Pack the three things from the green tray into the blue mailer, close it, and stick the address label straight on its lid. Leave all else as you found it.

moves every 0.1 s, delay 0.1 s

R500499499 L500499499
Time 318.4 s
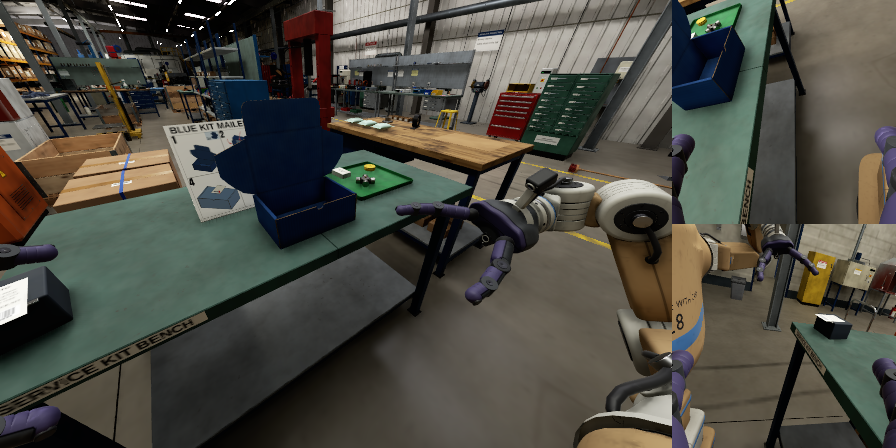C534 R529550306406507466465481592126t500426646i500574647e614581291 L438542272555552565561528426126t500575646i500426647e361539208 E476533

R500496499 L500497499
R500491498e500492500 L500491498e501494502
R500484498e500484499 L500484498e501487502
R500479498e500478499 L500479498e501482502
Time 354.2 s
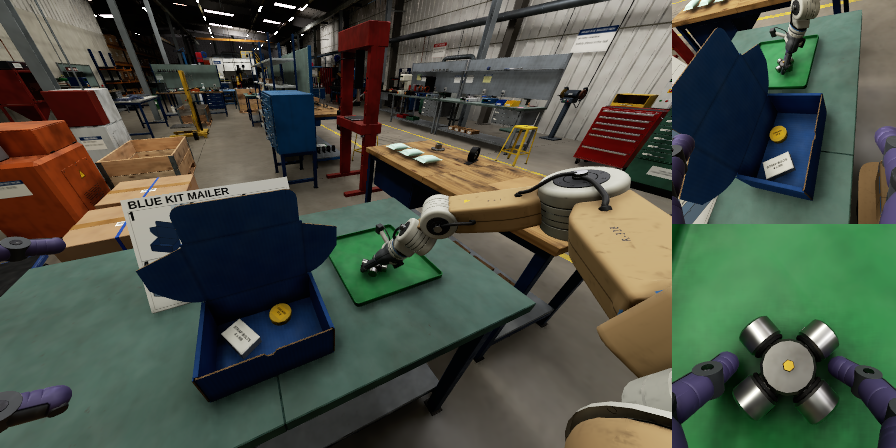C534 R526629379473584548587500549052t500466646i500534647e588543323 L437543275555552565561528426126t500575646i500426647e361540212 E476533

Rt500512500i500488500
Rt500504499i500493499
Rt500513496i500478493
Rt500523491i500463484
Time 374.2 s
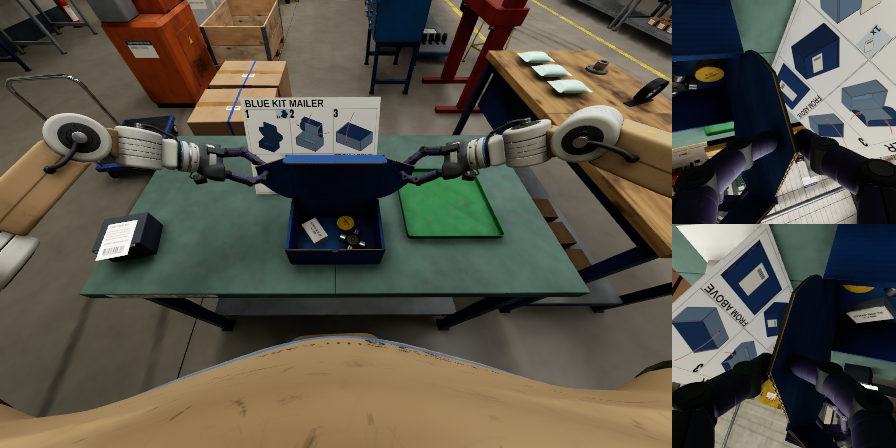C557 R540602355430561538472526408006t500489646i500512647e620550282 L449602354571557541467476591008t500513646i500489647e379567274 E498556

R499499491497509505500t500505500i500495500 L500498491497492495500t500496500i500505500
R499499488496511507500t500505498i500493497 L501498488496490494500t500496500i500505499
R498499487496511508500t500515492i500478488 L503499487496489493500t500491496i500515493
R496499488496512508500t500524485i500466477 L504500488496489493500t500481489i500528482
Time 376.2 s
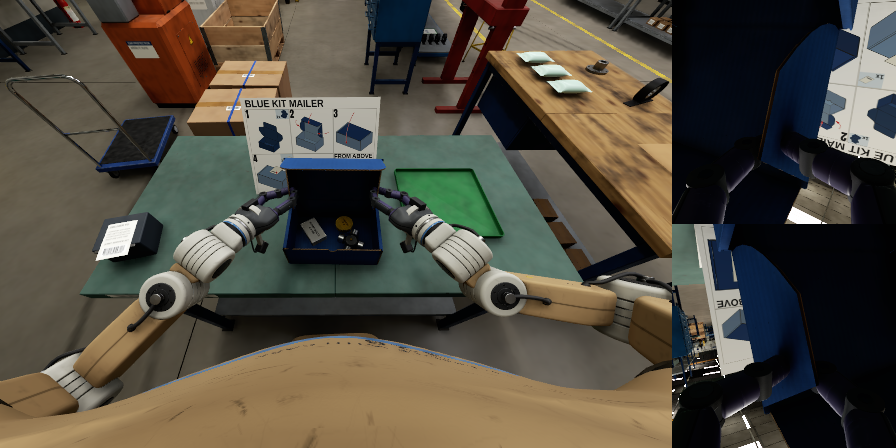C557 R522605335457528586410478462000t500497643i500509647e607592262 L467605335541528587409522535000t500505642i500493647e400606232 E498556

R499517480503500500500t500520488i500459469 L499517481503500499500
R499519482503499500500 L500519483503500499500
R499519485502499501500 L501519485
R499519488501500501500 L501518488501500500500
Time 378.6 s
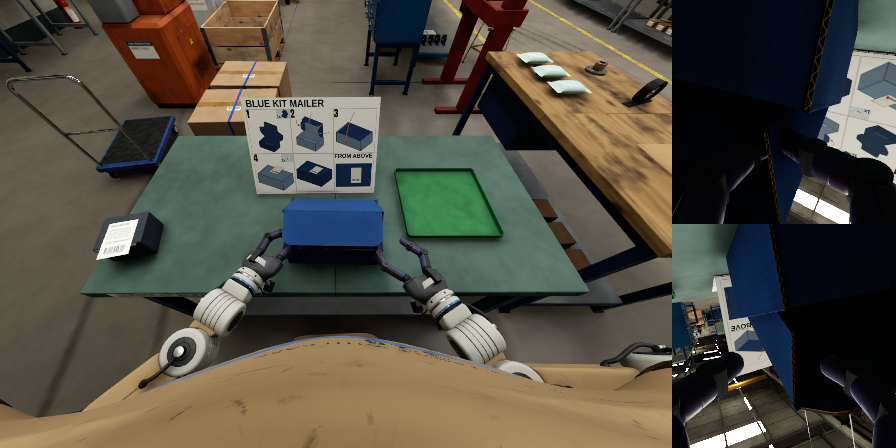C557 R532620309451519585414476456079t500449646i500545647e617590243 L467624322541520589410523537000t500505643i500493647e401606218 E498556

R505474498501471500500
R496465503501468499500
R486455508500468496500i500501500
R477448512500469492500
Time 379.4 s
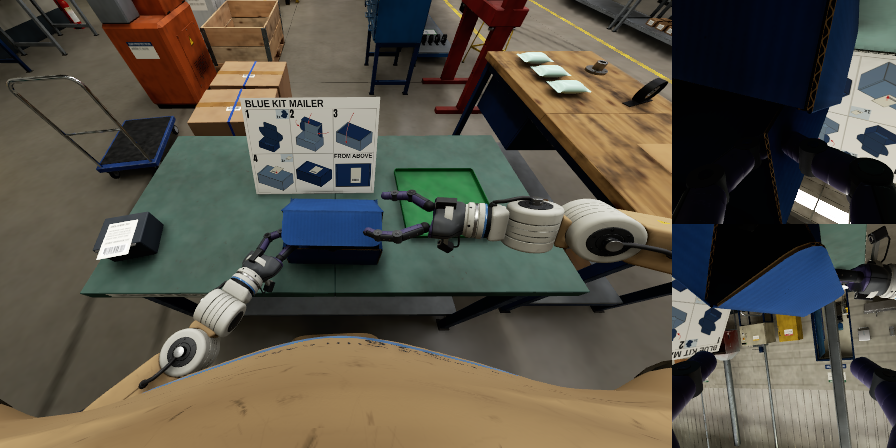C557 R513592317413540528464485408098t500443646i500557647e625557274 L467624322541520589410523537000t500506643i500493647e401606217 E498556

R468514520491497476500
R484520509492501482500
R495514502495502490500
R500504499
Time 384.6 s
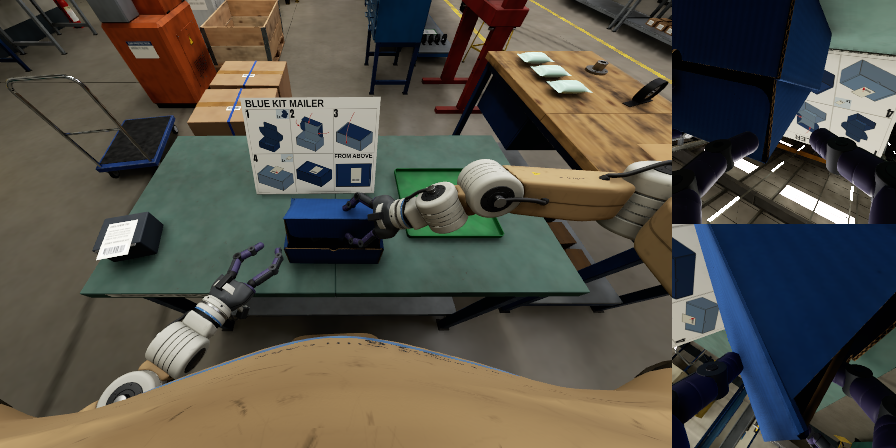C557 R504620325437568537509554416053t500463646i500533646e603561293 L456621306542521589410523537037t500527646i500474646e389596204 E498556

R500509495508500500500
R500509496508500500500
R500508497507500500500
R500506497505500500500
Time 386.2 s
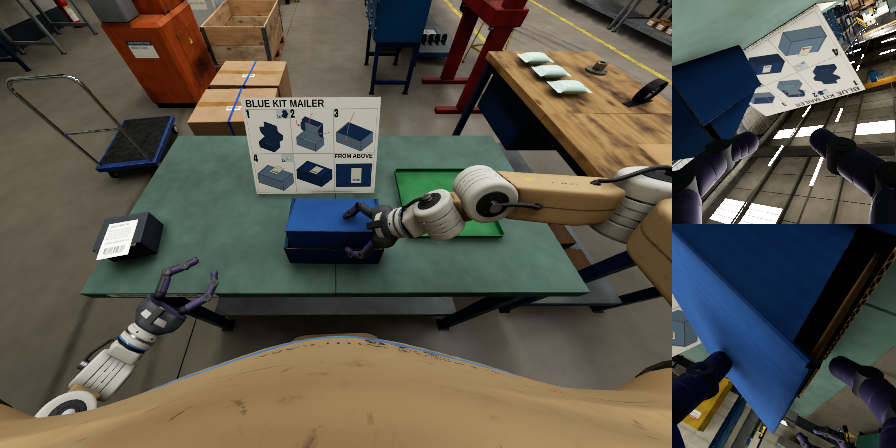C557 R504624319439574527498533406072t500453646i500542646e602562293 L410629296547501588423451541037t500527646i500474646e371578203 E498556

R502504494480522508500t500503500 L438506492511500521500
R502505495482521507500 L437505494510500521500
R502506497485518506500t500504500e499505498 L437505496508500521500
R501506498489514505500t500504500e500504498 L438505497507499521500
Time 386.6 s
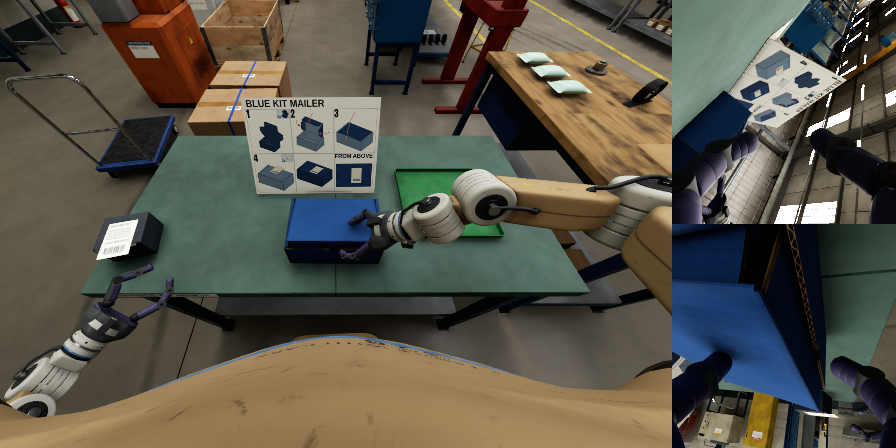C557 R504626318439575526467507406071t500454646i500542646e602565292 L383633293547504588444424534037t500527646i500474646e369577206 E498556

R501505499491512504500 L436505499506499522500
R502505499492509504500t500503500 L439505503504500524500
R502505499494507503500 L445504507503501527500
R501503499496505502500 L460502510502502524500
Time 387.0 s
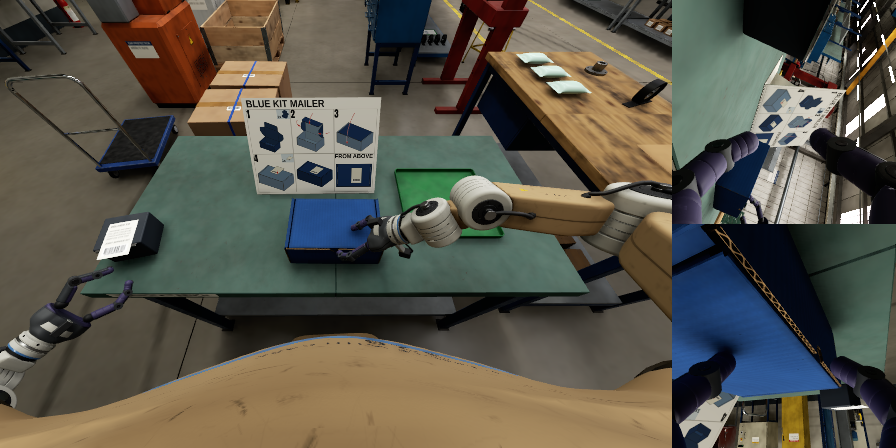C557 R504628318439574527454494411068t500457646i500542646e603567291 L357636294546515588475407528037t500527646i500474646e369581216 E498556

R501498499 L477500511501502519500
R501486499 L491499506500501511500
R503474502501499500500 L498499501
R511475516503497501500
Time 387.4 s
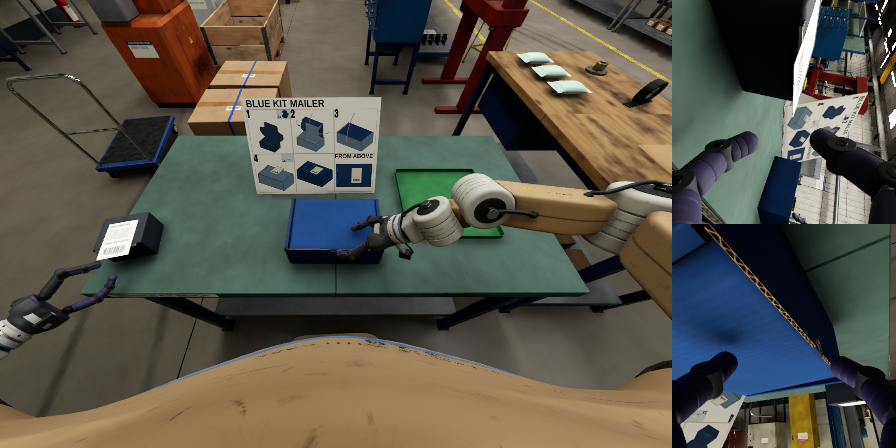C557 R505623318439574527453493412067t500458646i500542646e603564292 L350636297545522587493404528037t500527646i500474646e368580221 E498556

R520484532504494501500
R527489545505491502500
R530491549506490503500
R526491543507491504500
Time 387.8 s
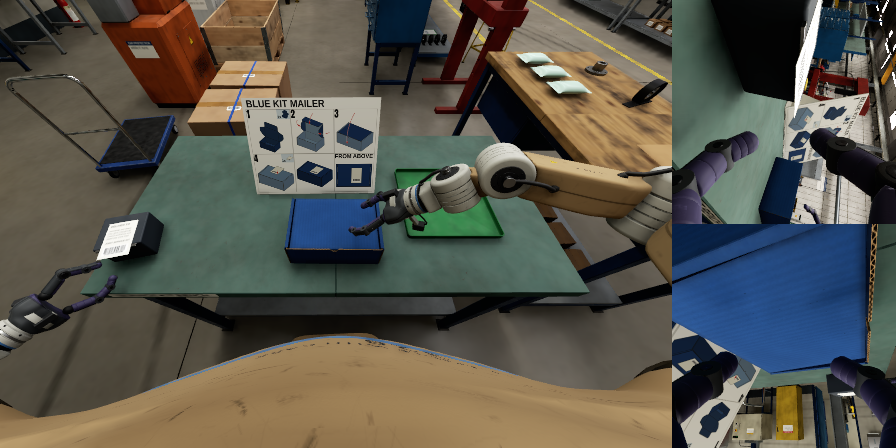C557 R514618336434571524464498407067t500458646i500542646e608559291 L350636297544522587493404528037t500527646i500474646e368580221 E498556

R519493531506493503500
R511495516504496502500
hold
hold
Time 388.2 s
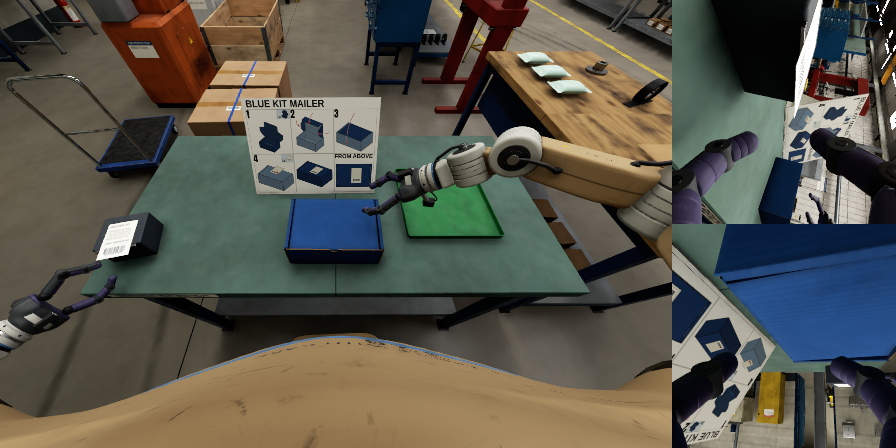C557 R519616344430567523470502404067t500458646i500542646e609557291 L350636297544522587493404528037t500527646i500474646e368580221 E498556

hold
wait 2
R502500499
L501497500
hold
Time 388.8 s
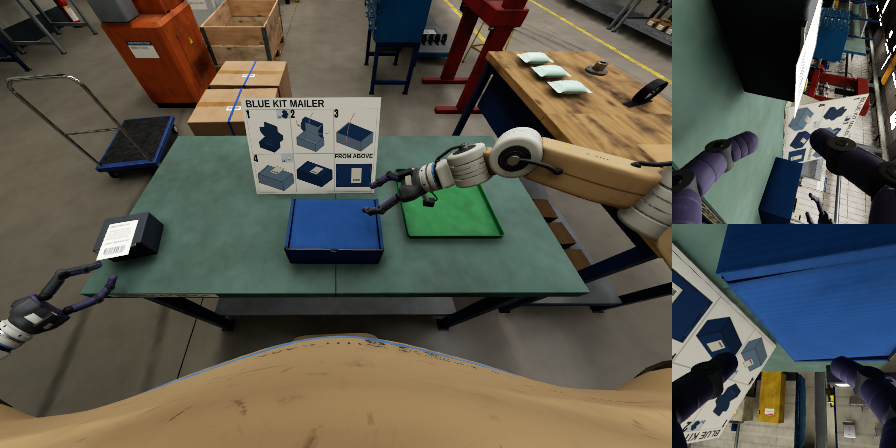C557 R519616344430567524470502405067t500458646i500542646e609558291 L350636297544522587493404528037t500527646i500474646e368580221 E498556

hold
hold
Rt500512500i500488500 L502498508500499501500t500495500i500504500
L502499518
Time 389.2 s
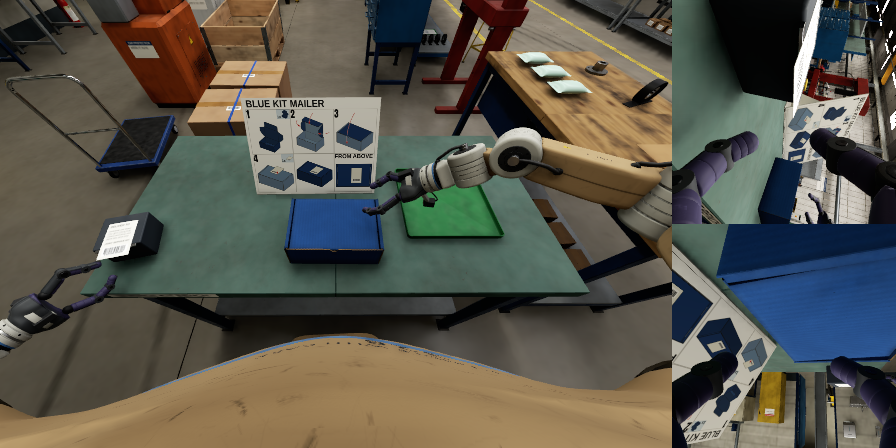C557 R519616344430567524470502405063t500461646i500540647e609558291 L350636298544523587493404528035t500526646i500474646e367579222 E498556

Rt500512500i500488500 L500499520t500495500i500504500
Rt500512500i500488500 L498498518t500495500i500504500
Rt500512500i500488500 L497498517t500495500i500504500
Rt500512500i500488500 L498499514t500495500i500504500
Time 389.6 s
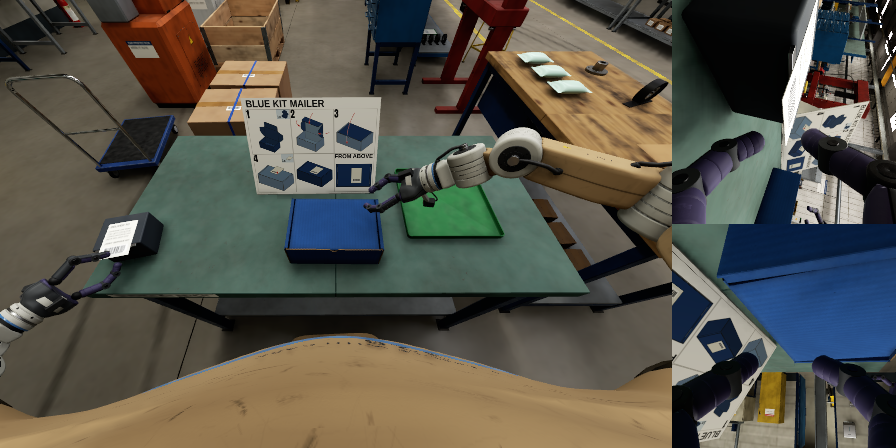C557 R519617344430567524470502405030t500478646i500524647e609558291 L349636307544522587493404528023t500519646i500479646e368581229 E498556

Rt500505500i500493500 L499498508t500495500i500504500
Rt500504500i500495500 L500498502t500495500i500504500
Rt500503499i500496499 Lt500495500i500504500
Rt500510496i500487495 Lt500495500i500504500
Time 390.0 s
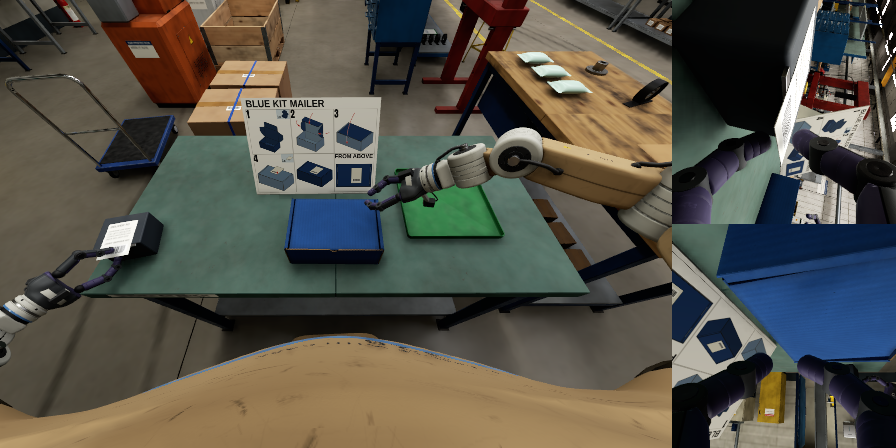C557 R519616344430567524470502405015t500485646i500516646e609558290 L349637309543523587493404528012t500513646i500484646e369581231 E498556

Rt500503499i500495499 Lt500495500i500504500
Rt500506498i500490496 L501495499t500495500i500504500
Rt500495503i500505503 L501483498t500495500i500504500
Rt500495502 L501468496i500504500
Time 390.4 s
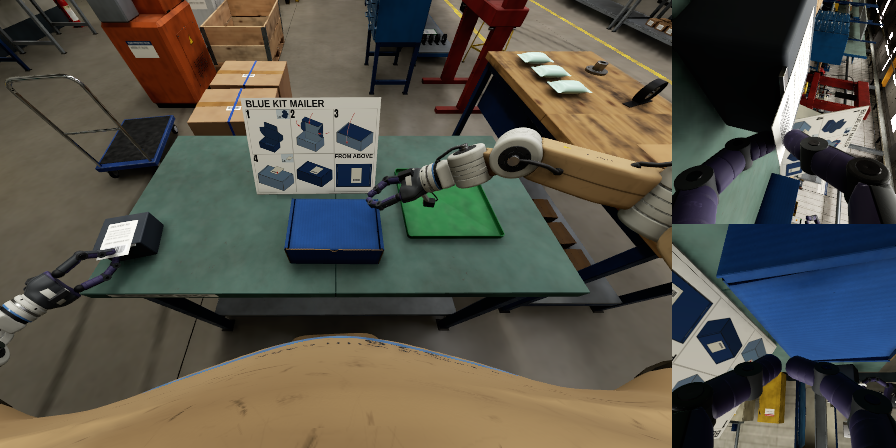C557 R519617344430567524470502405001t500490644i500508644e609558290 L349634309543523587493404528001t500506646i500488646e367579229 E498556

L502458495i500505500
L506457496i500502499
L521463503504503498500t500489494i500516492
L537474511507506496500t500479487i500529482
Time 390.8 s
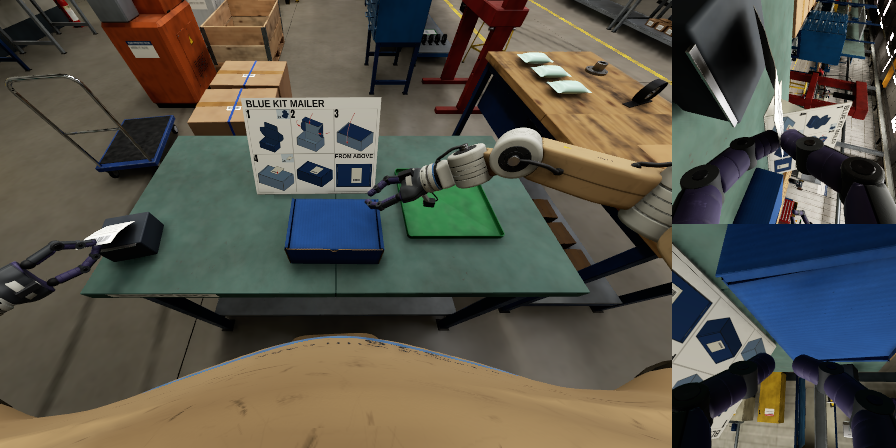C557 R520616344430567524470502405012t500485646i500514647e609558291 L354617310546520587493404526000t500504645i500491646e359563221 E498556

L548484516507506497500t500473482i500538474
L555489517506505498500t500475483
L558492514504504499500t500476484i500536475
L559493513503503499500
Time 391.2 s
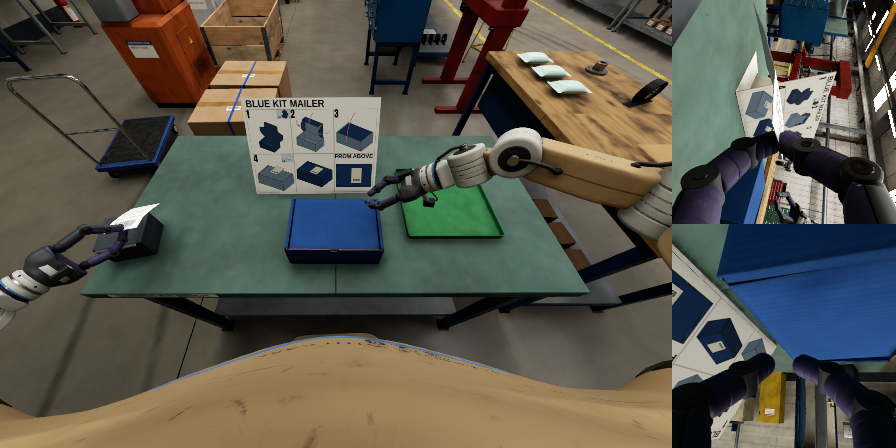C557 R519617344430567524470502405012t500485646i500514647e609558290 L374613317551512585491402520000t500502644i500492645e358559223 E498556

L561494512503503499500
L561494511502503500500
L560495510501503501500
L560496509501503501500
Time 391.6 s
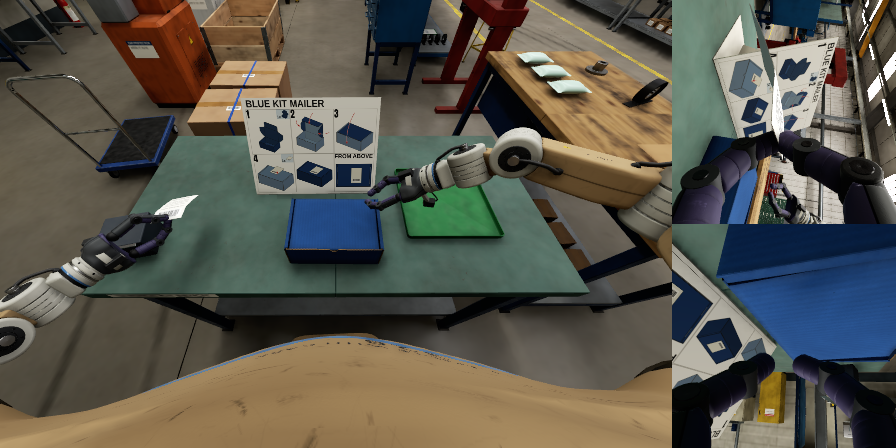C557 R519617344430567524470502405012t500485646i500514647e609558290 L400611322554509584491402517000t500502644i500492645e358562224 E498556

L561496508501503500500
L561496507501503500500
L562496505501503501500
L562496504
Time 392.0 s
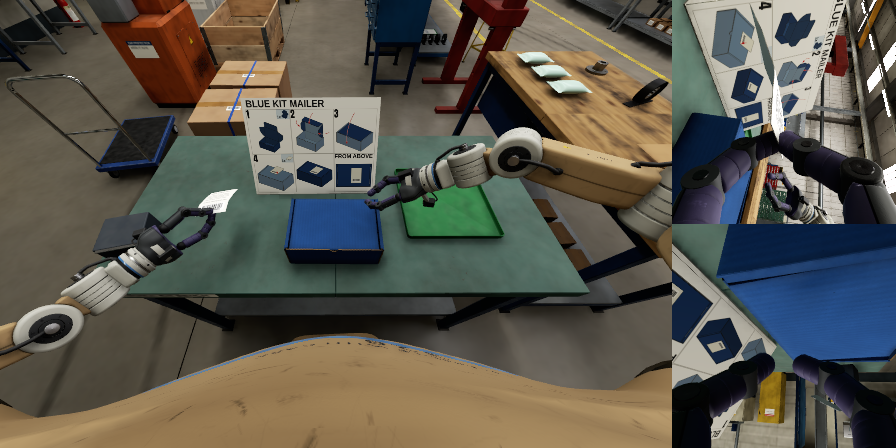C557 R519617344430567524470502405012t500485646i500514647e609558290 L426610326557508582492402515000t500502644i500492645e363573227 E498556

L561497503500502501500
L563498502500503501500
L562498501
L561498499500502501500
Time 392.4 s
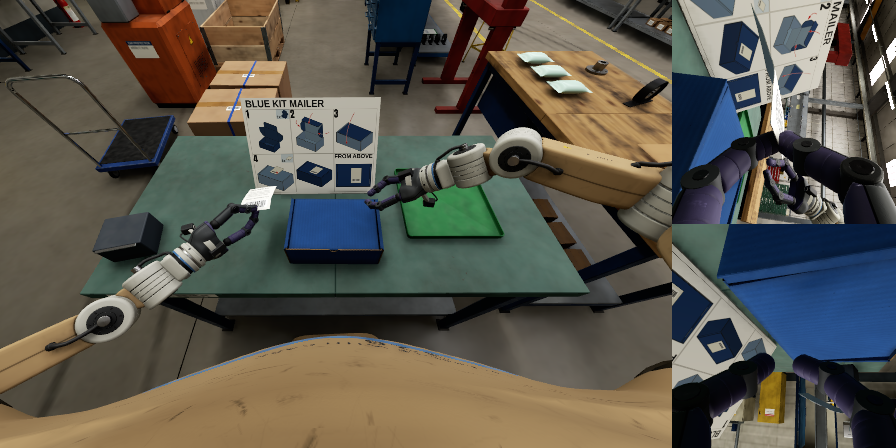C557 R519617344430567524470502405012t500485646i500514647e609558290 L456609328559508580493401515000t500502644i500492645e374588232 E498556

L561498497499502502500
L560499496499503502500
L561500495499503502500
L557502494498502503500
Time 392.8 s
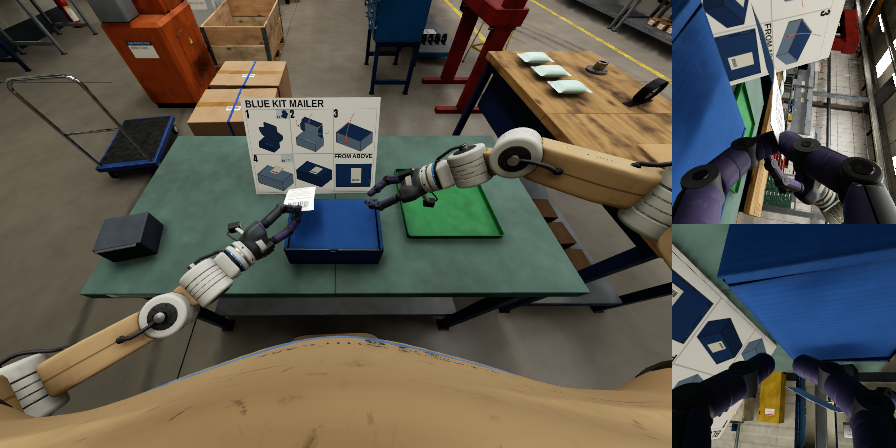C557 R519617344430567524470502405012t500485646i500514647e608558290 L482610327562511578496402517000t500502644i500492645e391601237 E498556

L547504493497502503500
L531506494497503503500
L515504496498502502500
hold
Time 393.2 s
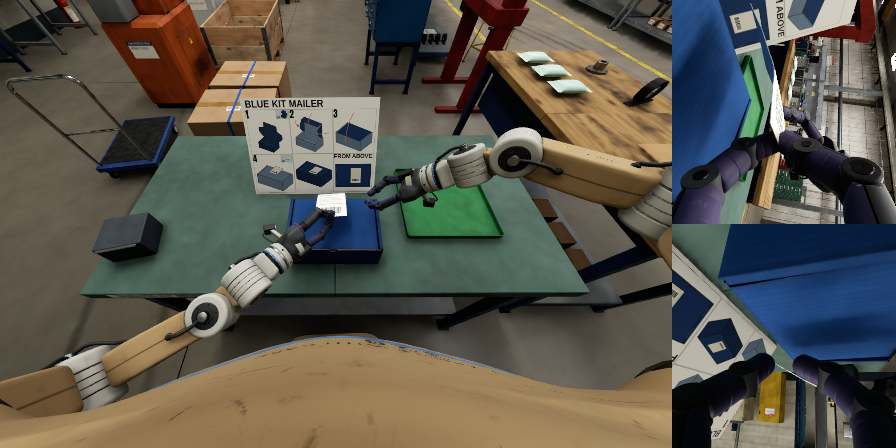C557 R519617344430567524470502405012t500485646i500514647e608558290 L494612325563516576500402520000t500502644i500492645e402605240 E498556

L499499498
hold
hold
hold
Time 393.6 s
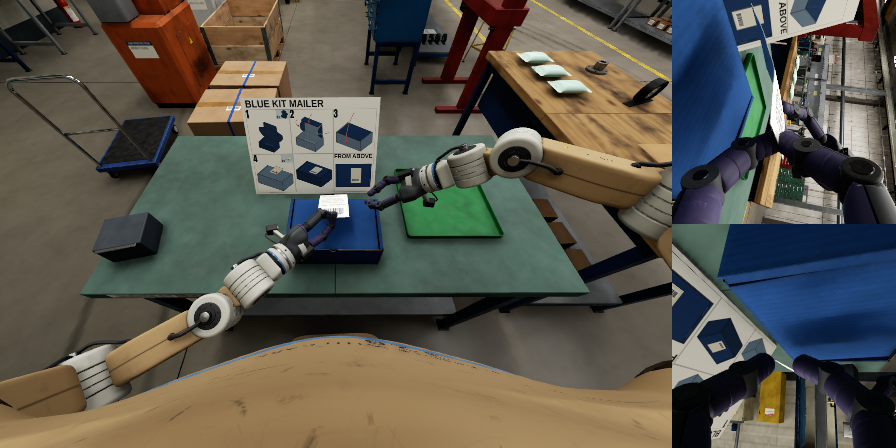C557 R519617344430567524470502405012t500485646i500514647e608558290 L494612325563516576500402520000t500502644i500492645e402605240 E498556

R499498499 L498499499
R498498499
L498499499
hold
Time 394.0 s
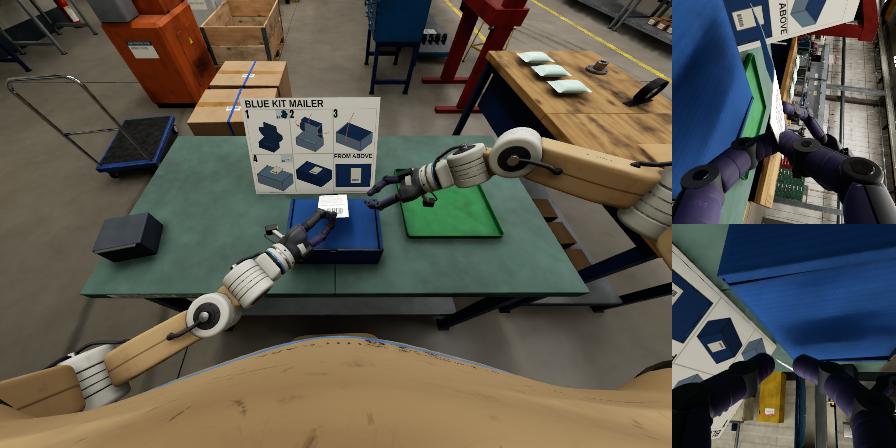C557 R519616344430567524470502405012t500485646i500514647e608558291 L494612325563516576500402520000t500502644i500492645e402605240 E498556

hold
hold
R488501498 L501505495499500500500
R476503497 L503511492
R471504497 L502515494
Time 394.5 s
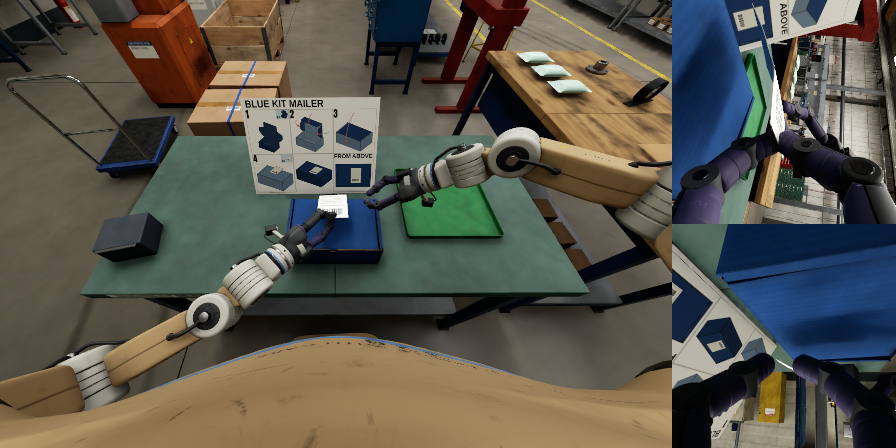C557 R515617344430567524470502405012t500485646i500514647e605559292 L494614324563517575500402521000t500502644i500492645e402606239 E498556

R471504497 L500517497499500499500
R471506497e479504511 L499514498492500500500
R474507497 L499509498484500500500
R481507497 L500505498481500500500
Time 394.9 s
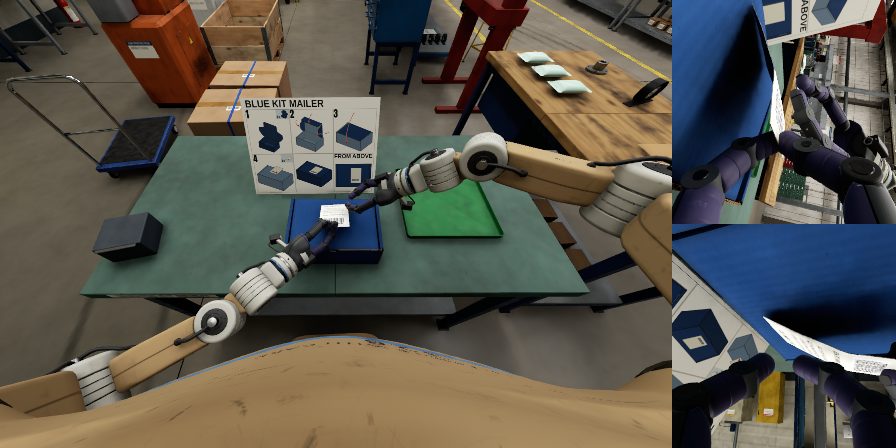C557 R503620343430567523470502405012t500485646i500514647e597561296 L494621323564522574500404529000t500502644i500492645e402606240 E498556

R488508497 L500503498481501500500
R493509497 L501503498481501500500
R495509497 L500504498482500501500
R497509497 L499502498489500501500
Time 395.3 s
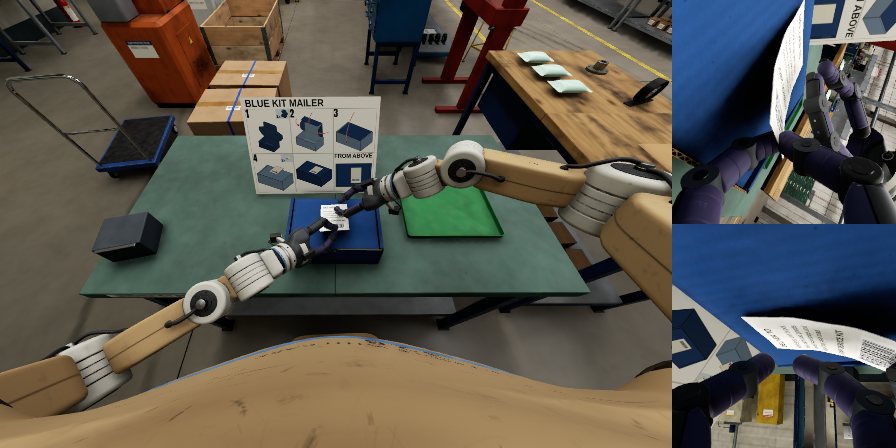C557 R498624342430567523470502405012t500485646i500514647e593564297 L495623322564542565499416555000t500502644i500492645e401603247 E498556

R497510497
R497510496 L500498499499501500500
R498509496
R499505498
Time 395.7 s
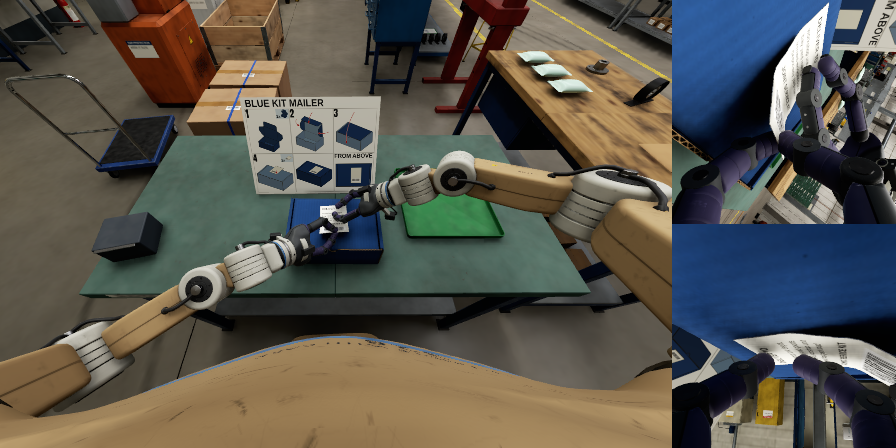C557 R497628342430567524470503405012t500485646i500514647e592566296 L494624322564546561500420560000t500502644i500492645e401603249 E498556

hold
hold
Rt500499501 L500499499t500487493i500520490
Lt500501500i500501500
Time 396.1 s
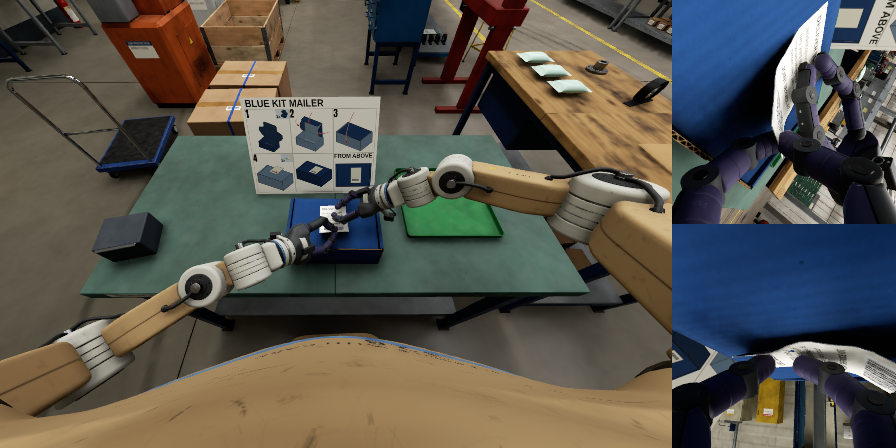C557 R497628342429566524470503405012t500486645i500514647e592566296 L494624322564547561500420560000t500502644i500492645e400603249 E498556

Lt500502500i500498500
Rt500498501 Lt500504500i500496500
Lt500509500i500493500
Lt500510501i500492501
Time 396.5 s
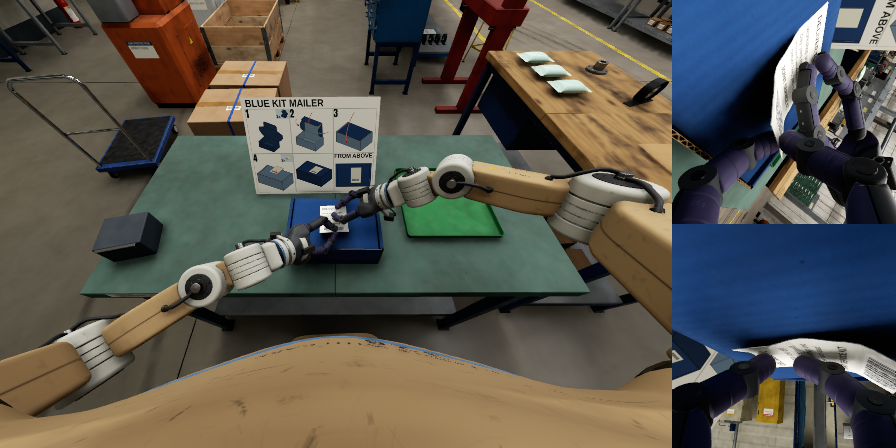C557 R497628342429566524470503405012t500486645i500514647e592566296 L494624322564546561500420561000t500506645i500489646e400603249 E498556

Li500492501
Li500493501
Rt500497502i500501500 L500499498499500500500
L500498497497500500500t500501500
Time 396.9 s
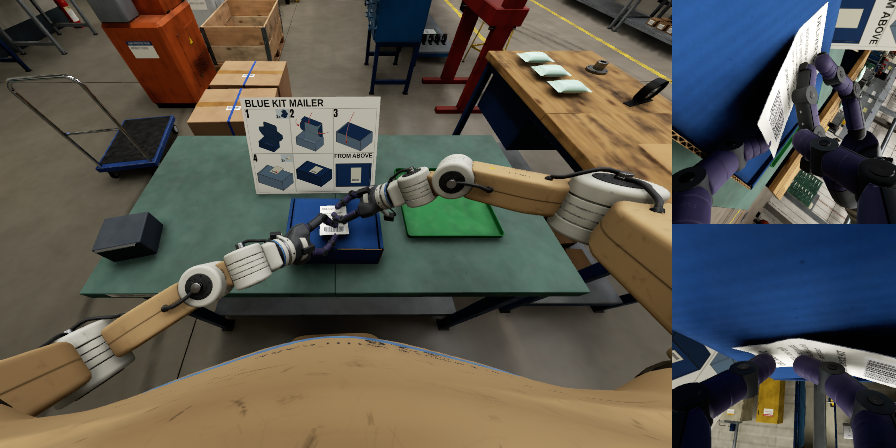C557 R497628342429566524470503405012t500486645i500514647e592566296 L494624322564547561500421561017t500515646i500481646e400602249 E498556

L500498496496500500500
L500498495495500500500
Rt500496502 L500498494495500500500i500499500
Rt500495502 L501498493495501500500
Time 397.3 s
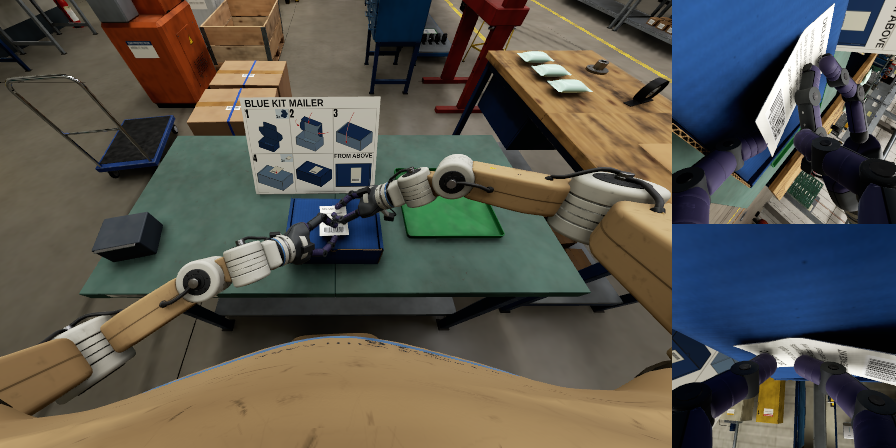C557 R497628342429566524470503405012t500487646i500515647e592566296 L494624322564550559500424565018t500515646i500481647e400602251 E498556

Ri500499500 L500498492495501500500i500499500
R500504498t500494502 L499498494495500500500i500502500
L499499495496500500500i500505500
Rt500494502 L500499494497500500500
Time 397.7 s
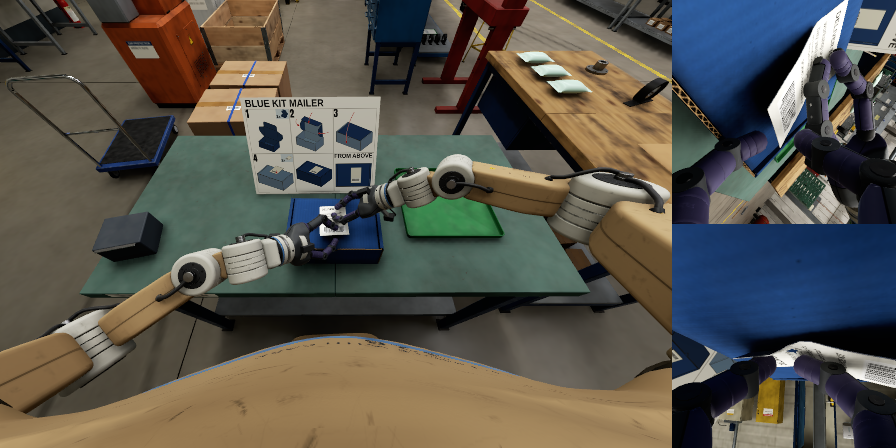C557 R497628342429566524470503405012t500486646i500515647e592566297 L494624320564554555500429570018t500515646i500481647e400601254 E498556

L500499492
L500498489499500500500
L500498490
hold
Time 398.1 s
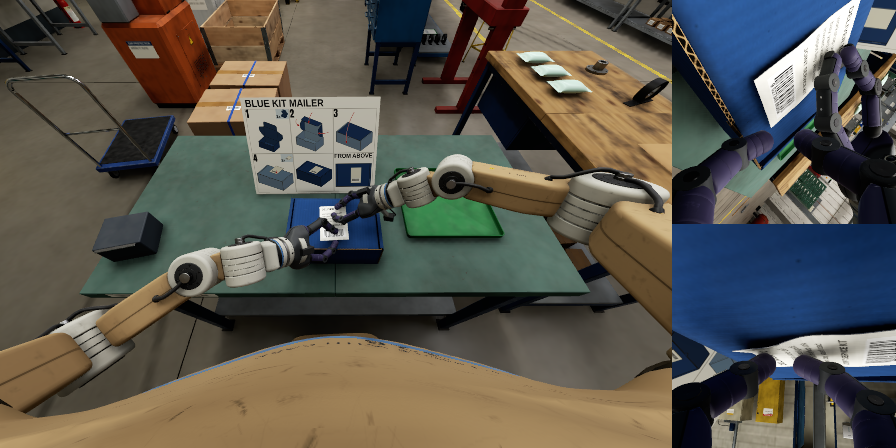C557 R497628342429566524470503405012t500486646i500514647e592566297 L494623316564555553499431572014t500515646i500485647e399601252 E498556

Rt500493502
hold
hold
Rt500493503
R499504499t500491503i500503500 L497498498t500506501i500494500
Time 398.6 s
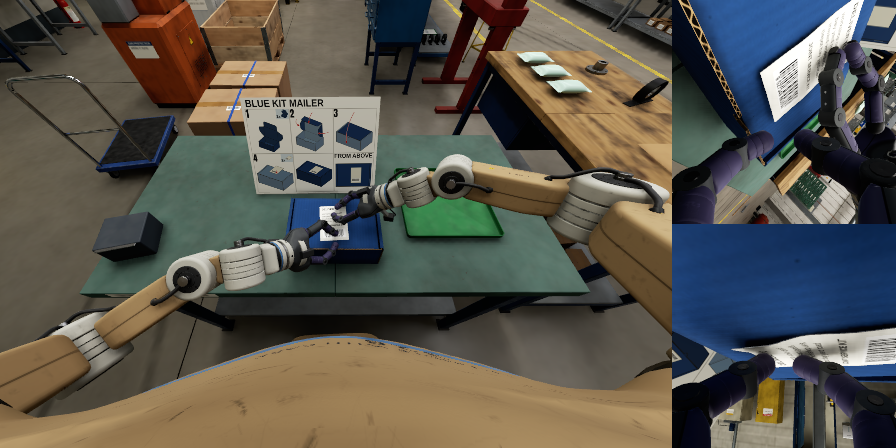C557 R497628342429566524470503405012t500486645i500514647e592566297 L495624315564555553500431572014t500515646i500485647e399601252 E498556

R492503499t500490503 L485494494t500518501i500482500
R484502499i500504500 L471489491t500517500
R478503499t500491502i500501500 L459486497500502498500
R480503499 L450483507500503497500
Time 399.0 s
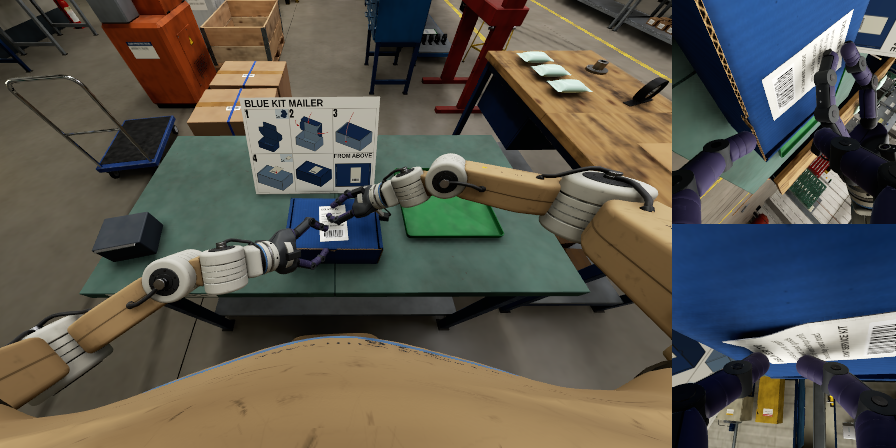C557 R491628342430567524470503405022t500479647i500517646e587567298 L484620313565554553499430572047t500533646i500469647e388596250 E498556

R498503498t500496501 L446481515500503497500
R518503497t500499501 L445479519500502498500
R531503498t500501500 L445478519
R533503495t500501500 L448478518502499501500
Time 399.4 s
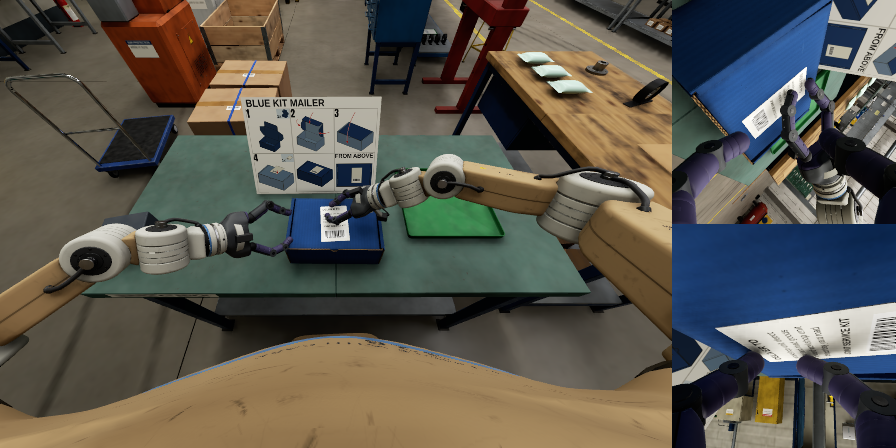C557 R496628342429566524470503405022t500478647i500517646e592567296 L461612320568552551499431572050t500533646i500467647e371580248 E498556

R523503482t500501500 L458482515502498502500
R508504469t500503500 L470487510501498502500
R491504474t500506499 L484492505501499501500
R477504486498499499500t500509498
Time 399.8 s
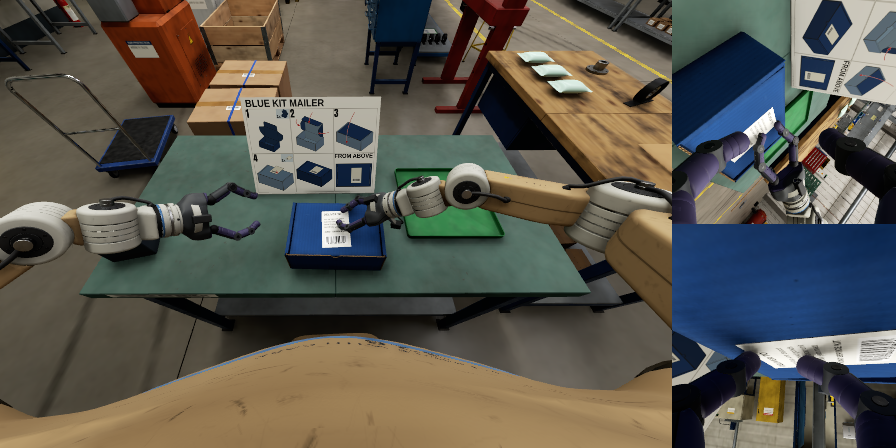C557 R499628334430566525469504405025t500475648i500517646e597568293 L446606325565553554499429570050t500533646i500467647e364571245 E498556

R469504494t500510498
R469504494t500509498
R481504481t500507498e487504503
R494504468e502505496
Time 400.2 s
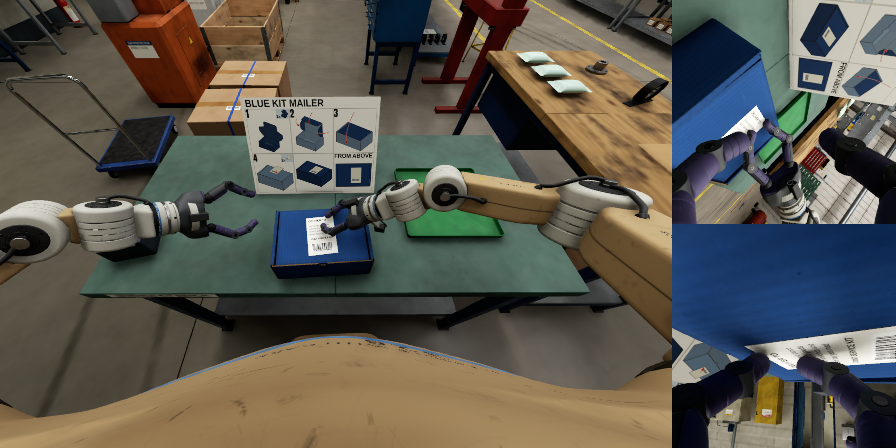C557 R488628331430567525470504405019t500482647i500517646e590570295 L446606326565553554499429570050t500533646i500467647e364571245 E498556

R513504473e515503492
R526504486
R533504495
R532502499
